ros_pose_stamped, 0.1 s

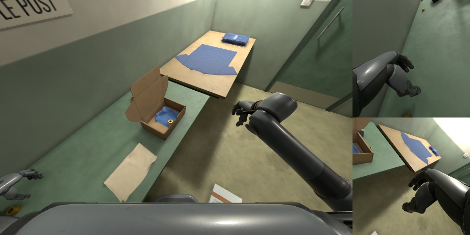R 472 -295 236, 2 0 -100, 99 -14 2, 50, tips 17 13 124, 27 80 125, 6 80 124, -16 80 121. L 206 642 86, 0 -1 -100, -100 -9 0, 56, tips 17 -10 124, 27 -83 124, 6 -83 124, -16 -83 121. Base. Head 0 52. Camera 125 0 686, 61 0 -79, 0 -100 0
right_pose: {position: {x: 0.4719, y: -0.2948, z: 0.2358}, orientation: {x: 0.756, y: 0.655, z: 0.008, w: 0.004}}
right_gripper: {position: 0.0499}
right_thumb: {thumb_x: 0.0168, thumb_y: 0.0135, thumb_z: 0.1238}
right_index: {index_x: 0.0265, index_y: 0.0797, index_z: 0.1246}
right_middle: {middle_x: 0.0056, middle_y: 0.0800, middle_z: 0.1245}
right_ring: {ring_x: -0.0156, ring_y: 0.0802, ring_z: 0.1210}
left_pose: {position: {x: 0.2059, y: 0.6420, z: 0.0863}, orientation: {x: 0.739, y: -0.674, z: 0.002, w: 0.003}}
left_gripper: {position: 0.0557}
left_thumb: {thumb_x: 0.0171, thumb_y: -0.0105, thumb_z: 0.1237}
left_index: {index_x: 0.0268, index_y: -0.0826, index_z: 0.1244}
left_middle: {middle_x: 0.0056, middle_y: -0.0827, middle_z: 0.1243}
left_ring: {ring_x: -0.0158, ring_y: -0.0828, ring_z: 0.1214}
base: {forward: 0.0000, left: 0.0000, turn_left: 0.000}
head: {pan: 0.001, tilt: 0.909}

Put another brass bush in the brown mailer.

right_pose: {position: {x: 0.4721, y: -0.2948, z: 0.2357}, orientation: {x: 0.756, y: 0.655, z: 0.008, w: 0.004}}
right_gripper: {position: 0.0504}
right_thumb: {thumb_x: 0.0169, thumb_y: 0.0130, thumb_z: 0.1236}
right_index: {index_x: 0.0264, index_y: 0.0798, index_z: 0.1246}
right_middle: {middle_x: 0.0056, middle_y: 0.0802, middle_z: 0.1244}
right_ring: {ring_x: -0.0160, ring_y: 0.0806, ring_z: 0.1209}
left_pose: {position: {x: 0.1819, y: 0.6702, z: 0.0842}, orientation: {x: 0.759, y: -0.651, z: -0.001, w: -0.001}}
left_gripper: {position: 0.0559}
left_thumb: {thumb_x: 0.0173, thumb_y: -0.0104, thumb_z: 0.1236}
left_index: {index_x: 0.0266, index_y: -0.0829, index_z: 0.1244}
left_middle: {middle_x: 0.0056, middle_y: -0.0829, middle_z: 0.1243}
left_ring: {ring_x: -0.0155, ring_y: -0.0830, ring_z: 0.1214}
